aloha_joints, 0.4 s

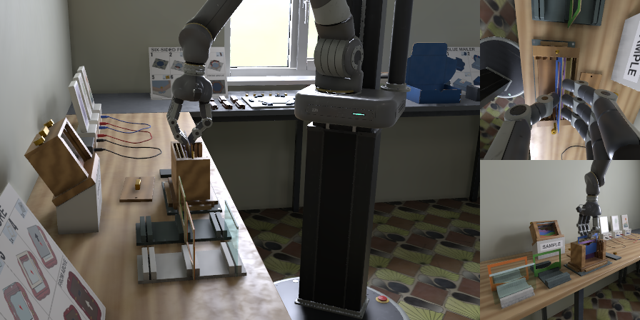R joints 17 22 -37 126 15 37 -25, 344 -351 188, 6 -9 -99, 54 -83 11, 2, tips 0 -13 176, 30 12 178, 0 13 178, -30 13 178. Torso joints 778. Base. Camera 1735 383 596, -88 -36 -29, -39 92 2
[0.305, 0.393, -0.652, 2.195, 0.270, 0.652, -0.442, 0.01, 0.000, -0.013, 0.176, 0.030, 0.012, 0.178, 0.000, 0.013, 0.178, -0.030, 0.013, 0.178, 0.778, 0.000, 0.000, 0.000]

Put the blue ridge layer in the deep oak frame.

[0.131, 0.424, -0.661, 2.099, 0.204, 0.735, -0.241, 0.25, 0.000, -0.032, 0.176, 0.030, 0.030, 0.178, 0.000, 0.030, 0.178, -0.030, 0.030, 0.178, 0.778, 0.000, 0.000, 0.000]
